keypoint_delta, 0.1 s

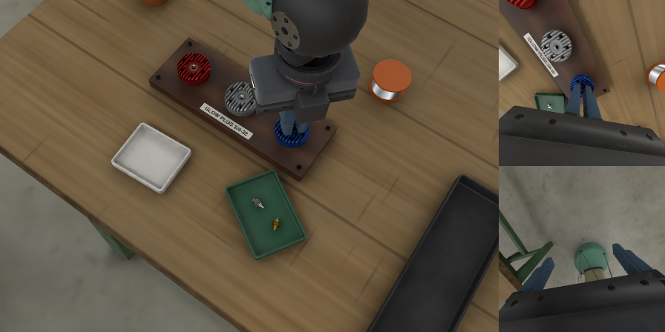R -463 383 -188, 0 100 0, -65 0 -76, 110. L 72 570 319, 0 100 -1, 98 0 22, 8. Camera 619, 3 91 41, 100 -3 0

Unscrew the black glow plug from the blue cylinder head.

R500500500500499500500500500 L499500500488501511512501496
